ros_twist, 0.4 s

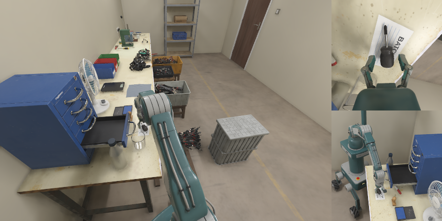R 625 -138 33, 1 1 -100, -9 -100 -1, 51. Camera 12 105 713, 63 -44 -64, -57 -82 0

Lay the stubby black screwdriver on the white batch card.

twist: {linear: {x: 0.028, y: -0.016, z: 0.149}, angular: {x: 0.00, y: 0.00, z: 0.00}}
gripper: {position: 0.051}
